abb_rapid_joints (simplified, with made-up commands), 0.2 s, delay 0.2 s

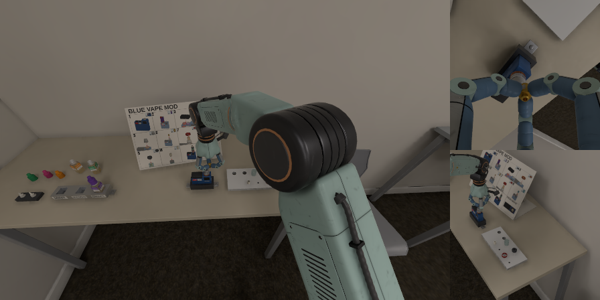R joints -26 32 76 -5 64 -162, 509 250 978, 0 -1 -100, -98 -18 1, 8, tips 0 -12 132, 11 6 132, -10 6 131. Torso joints 246. Camera 57 207 1498, 73 -3 -69, -4 -100 0
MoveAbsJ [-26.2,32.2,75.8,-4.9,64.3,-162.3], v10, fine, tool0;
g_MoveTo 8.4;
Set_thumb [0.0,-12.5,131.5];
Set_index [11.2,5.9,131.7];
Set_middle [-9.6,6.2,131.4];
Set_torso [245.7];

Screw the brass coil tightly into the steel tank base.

MoveAbsJ [-27.4,33.8,74.3,-4.7,64.0,-166.2], v40, fine, tool0;
g_MoveTo 0.0;
Set_thumb [0.0,-1.6,124.3];
Set_index [-5.7,-1.2,117.8];
Set_middle [4.5,-3.7,118.5];
